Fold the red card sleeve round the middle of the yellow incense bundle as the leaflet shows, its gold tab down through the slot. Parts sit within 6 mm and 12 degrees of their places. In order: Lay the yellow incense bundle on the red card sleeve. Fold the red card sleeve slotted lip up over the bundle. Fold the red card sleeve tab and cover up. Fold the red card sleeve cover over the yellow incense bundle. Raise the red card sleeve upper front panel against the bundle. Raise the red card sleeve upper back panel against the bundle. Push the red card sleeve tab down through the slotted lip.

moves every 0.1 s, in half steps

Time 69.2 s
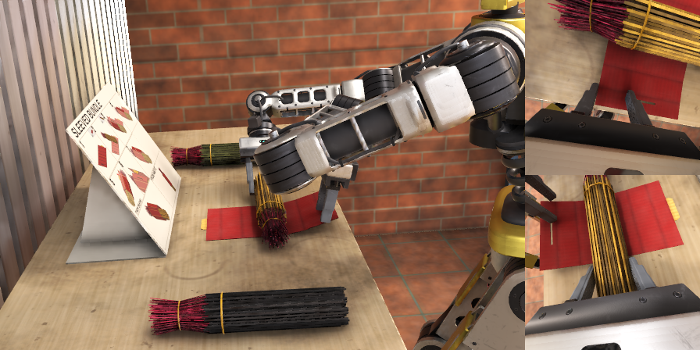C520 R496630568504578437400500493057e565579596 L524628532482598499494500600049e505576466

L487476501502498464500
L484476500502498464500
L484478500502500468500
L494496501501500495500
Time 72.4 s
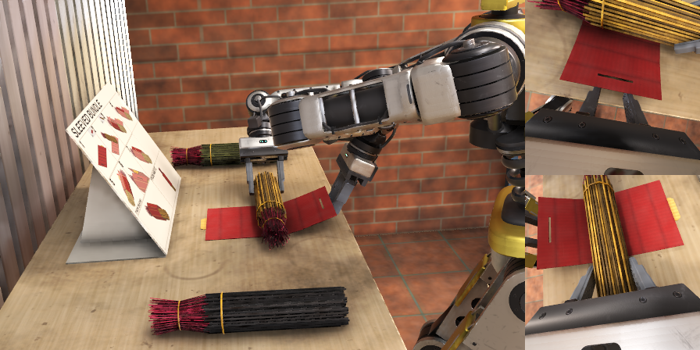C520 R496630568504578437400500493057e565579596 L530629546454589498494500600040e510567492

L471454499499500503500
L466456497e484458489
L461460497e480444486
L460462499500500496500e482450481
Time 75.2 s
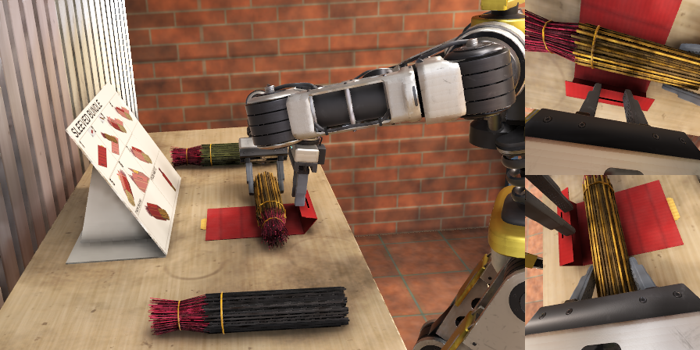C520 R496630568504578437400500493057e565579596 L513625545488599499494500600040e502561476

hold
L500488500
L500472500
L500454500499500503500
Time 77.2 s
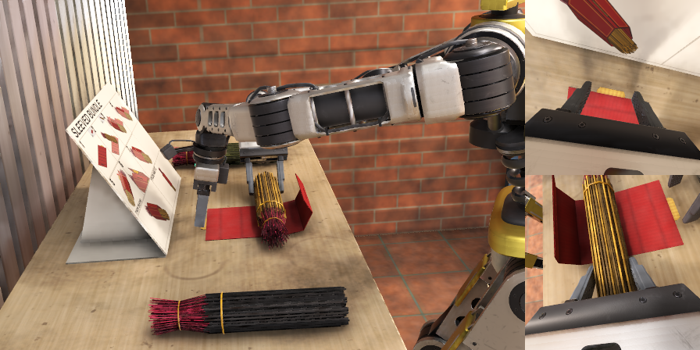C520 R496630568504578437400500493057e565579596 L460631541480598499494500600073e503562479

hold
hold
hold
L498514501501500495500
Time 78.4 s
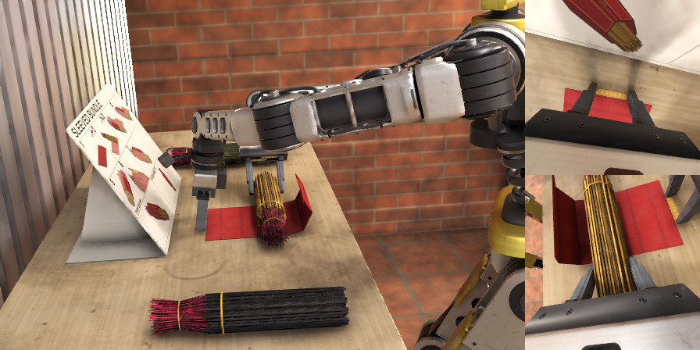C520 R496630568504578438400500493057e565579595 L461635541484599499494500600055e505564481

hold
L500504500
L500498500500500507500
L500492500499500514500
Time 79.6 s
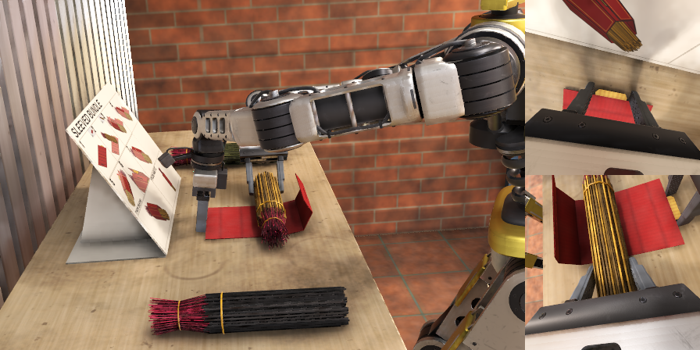C520 R496630568504578437400500493057e565579596 L461635541485599499494500600062e504564481

hold
hold
L500504500500500500468
hold
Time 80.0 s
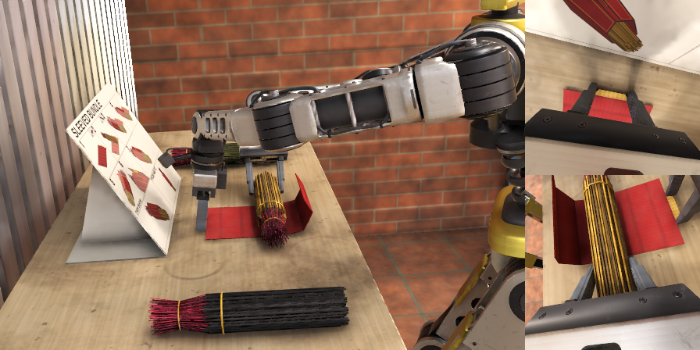C520 R496630568504578437400500493057e565579596 L461635541484599499494500600055e505564481

hold
L499504503500500500500
hold
hold
L501478502499500517500
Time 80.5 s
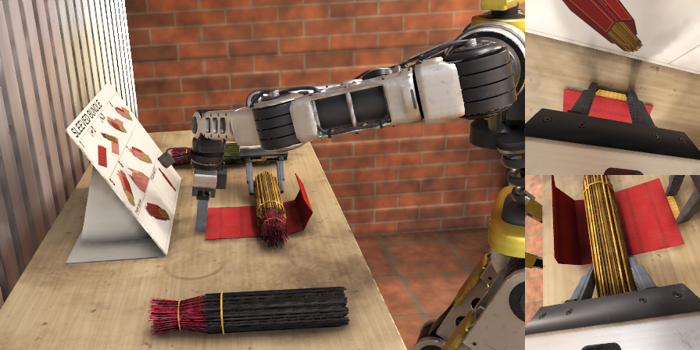C520 R496630568504578437400500493057e565579596 L461635541483599499494500600054e505564481

L505452501498500532500
L513440502499500538500
L517442501498500536500e487460478
L524442502498500536500
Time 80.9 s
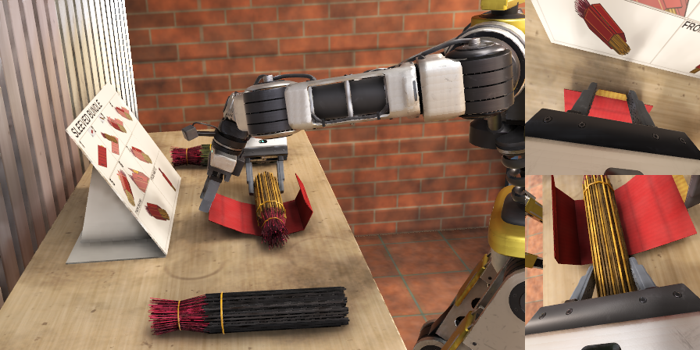C520 R496630568504578437400500493057e565579596 L464622541456590497494500600054e501557474

L532442502498500536500
L537448504498500536500
L543452505496500537500
L547460505496500537500
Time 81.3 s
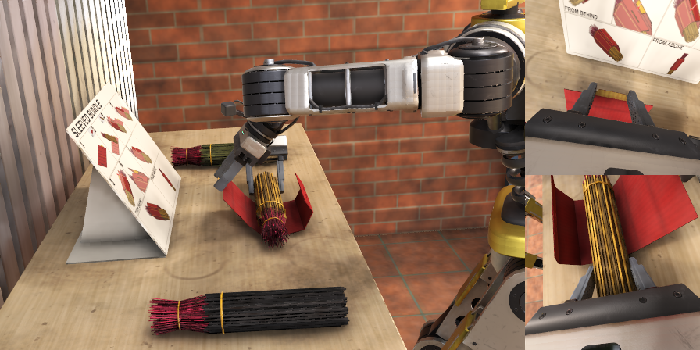C520 R496630568504578437400500493057e565579595 L472611542432573495493500600054e501551475

L545470506497500534500
L525490504500502523500
L504508502499502510500
L489526502
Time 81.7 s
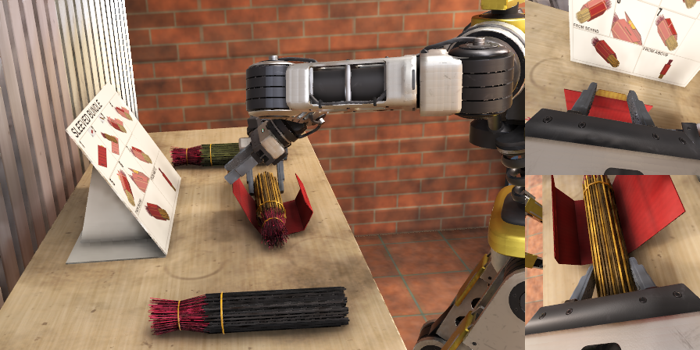C520 R496630568504578438400500493057e565579595 L476608542421561495494500600054e502550479

L482538501499500498500
L465556500
L446566499
L442574497500500496500
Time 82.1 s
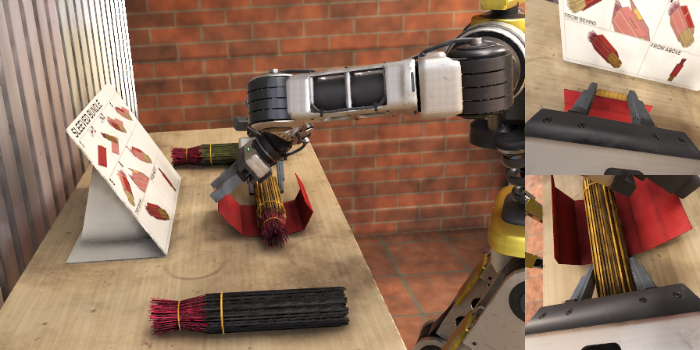C520 R496630568504578437400500493057e565579595 L467619541421561495494500600054e502555479

L452578498500500493500
L469570500500500493500e509530511
L485554502499500494500
L494534501500500496500
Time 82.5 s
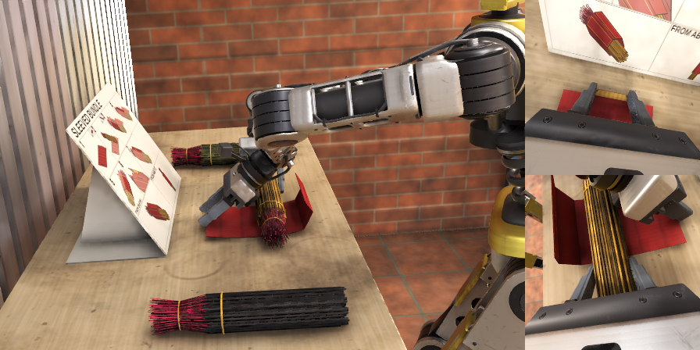C520 R496630568504578437400500493057e565579596 L461632541423564495494500600054e504562480

L498518501501500497515
hold
L501506502
hold
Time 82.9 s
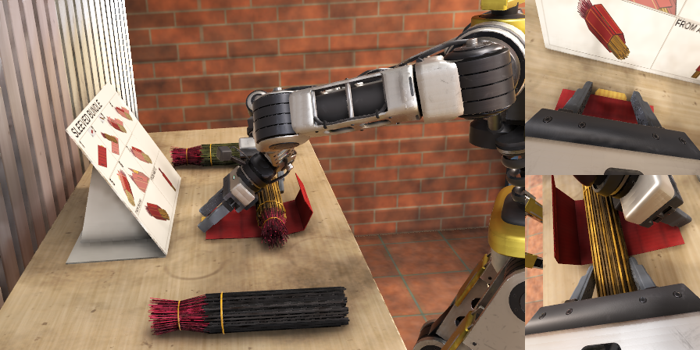C520 R496630568504578437400500493057e565579596 L461633541423564495494500600069e504563481

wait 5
L499502498
hold
hold
L492484498502490487500
L489466497502478476500
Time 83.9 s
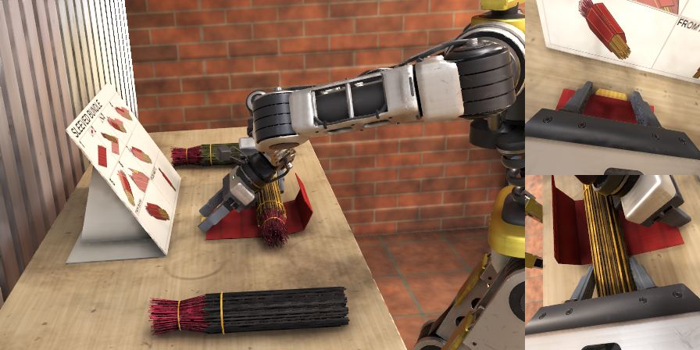C520 R496630568504578437400500493057e565579596 L461632541426567494491500600069e504562480

L493452497503474470500
L506452499506476471500
L513466499507476473500
L518488499509474472500
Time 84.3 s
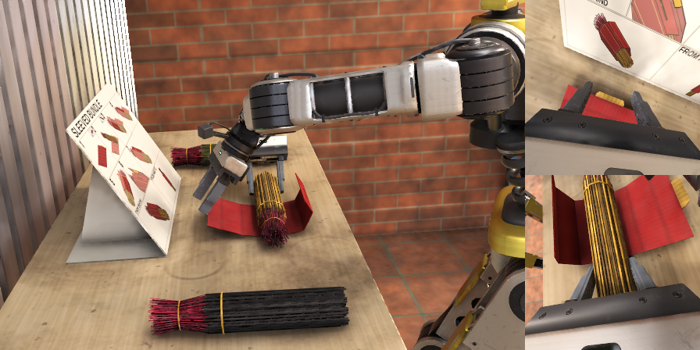C520 R496630568504578437400500493057e565579596 L461623540444581484472500596069e503557481

L510516497509474472500
L497536495510476473500
L491542489513484471500
L491538482515490470500
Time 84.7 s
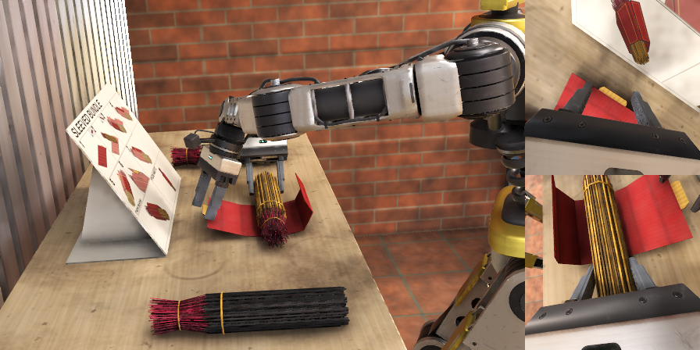C520 R496630568504578437400500493057e565579596 L462628539466592483457500590069e504561482

L492534475512496474500
L496530477508500479500
L499522487504504488500
L501516495501508497500
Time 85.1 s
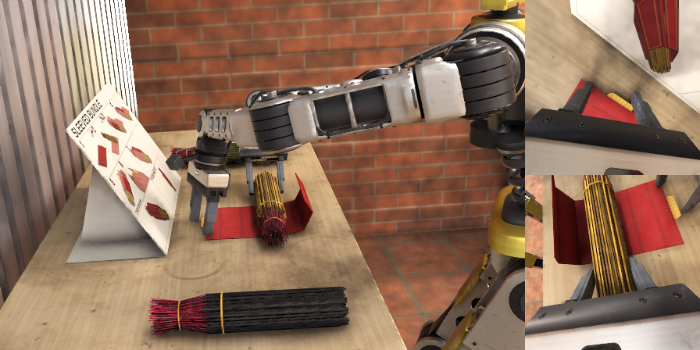C520 R496630568504578437400500493057e565579596 L461634535480598489456501590069e504564478

L504510502498514501500
L504510502498518501500
L504508502502514499500
L504508502505510501500
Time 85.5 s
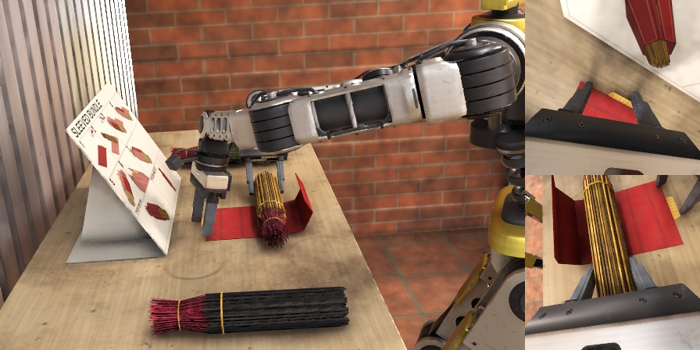C520 R496630568504578437400500493057e565579596 L461634535479597491465501594070e503564477

L507506503511512503500
L508504502514516503500
L509506504513518502500
L510508506508522502500
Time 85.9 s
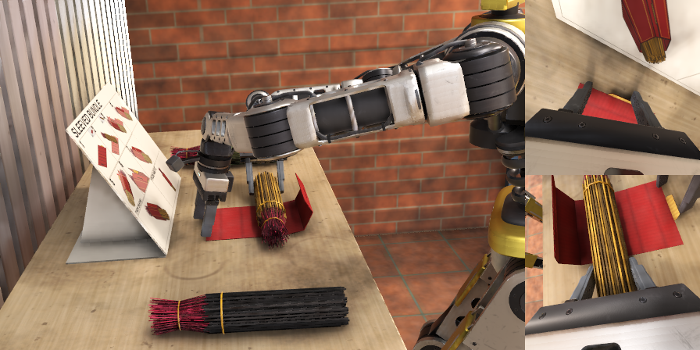C520 R496630568504578438400500493057e565579596 L462634535476597501473492596069e502564470

L510510506502524499500
L510512506493524497500
L508514505486518497500
L507514503485512498500
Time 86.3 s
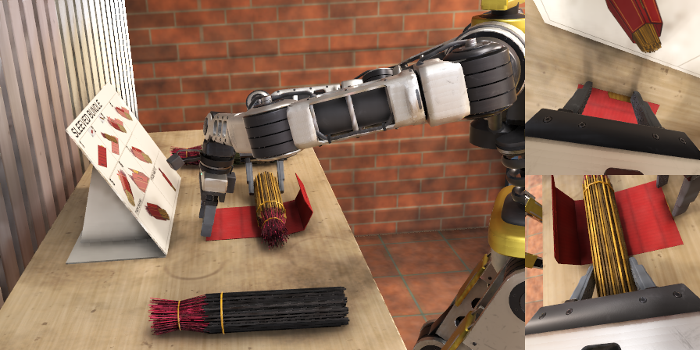C520 R496630568504578438400500493057e565579596 L463634536477597501487496599070e502564470

L500504504497508499500
L494494506507504500500
L488490512
L486492520497504499500
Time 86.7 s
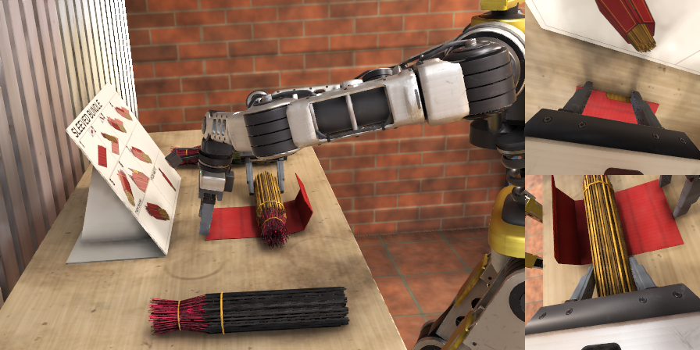C520 R496630568504578438400500493057e565579596 L462633537477597502491495599070e502563471

L486494523493506500500
L486494520493504500500
L493496511
hold
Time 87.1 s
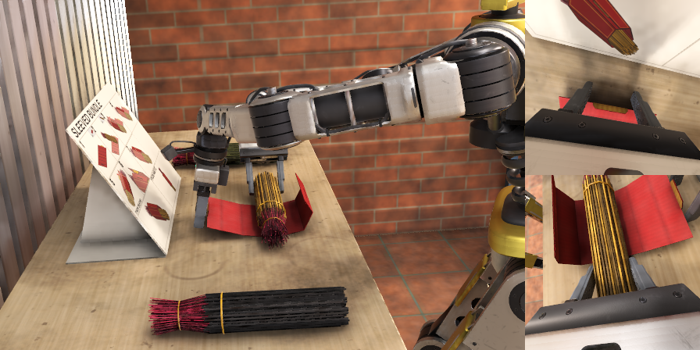C520 R496630568504578437400500493057e565579596 L460632541478597499493500600069e503563479

hold
hold
hold
L505494501499500498500
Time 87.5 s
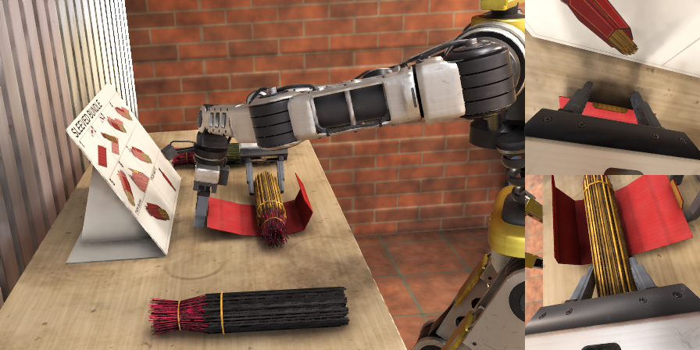C520 R496630568504578437400500493057e565579596 L460632541477597499493500600069e503563479

L514486503
L516472504500502507500
L517462501499502517500
L522460501498500524500
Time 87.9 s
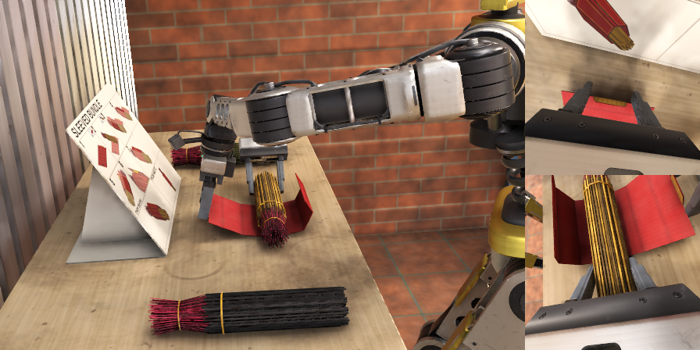C520 R496630568504578437400500493057e565579596 L463626541472596498494500600070e502559476

L524464502499500529500
L527472502499500533500
L527478502496500537500
L525488504496500537500
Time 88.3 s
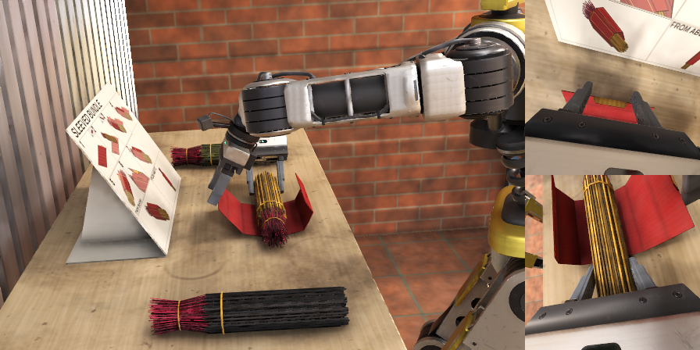C520 R496630568504578437400500493057e565579596 L468619542449586497493500600069e501555473

L521496504496502537500
L514508503497502534500
L508514502498500527500e507510524
L508518502498500515500e506508518
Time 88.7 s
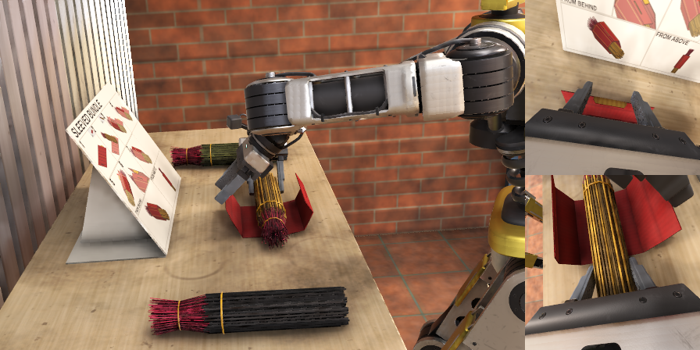C520 R496630568504578437400500493057e565579596 L471618542428570496493499600069e502556477

L511522503e504508511
L514532501500502496500
L517540501499502491500
L508530502499500494500
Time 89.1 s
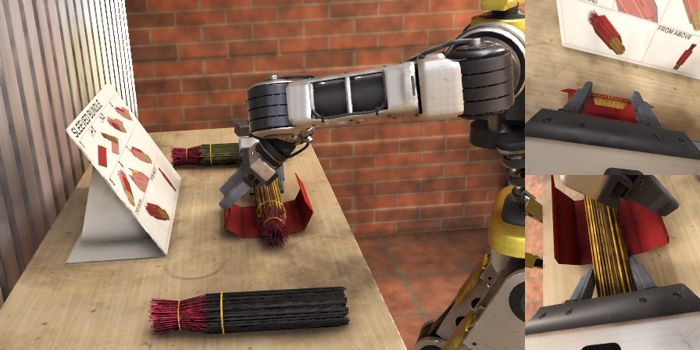C520 R496630568504578437400500493057e565579596 L473622542427569496494500600069e502558478

L503520501499500494500
hold
L500504500
hold
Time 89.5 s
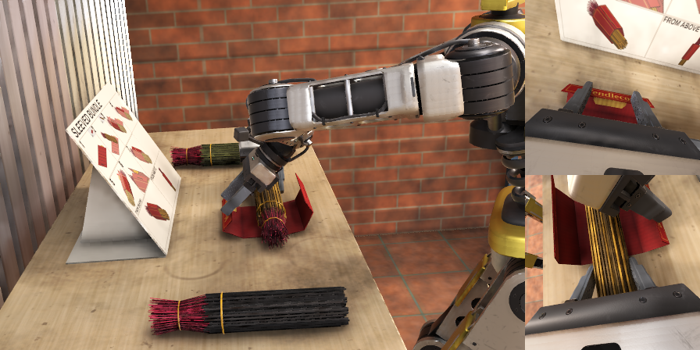C520 R496630568504578437400500493057e565579596 L473625542429570496494500600070e503559478

hold
R502504499497500499500
R502498499496500500500
hold
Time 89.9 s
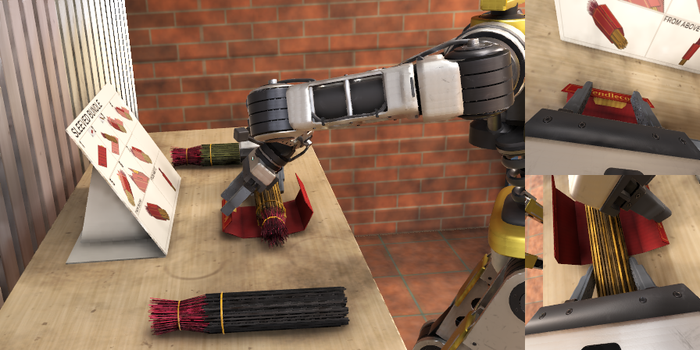C520 R496630568504577437400500493057e565579596 L473625542429571496494500600069e503559478

R502498499497500499523
hold
hold
hold
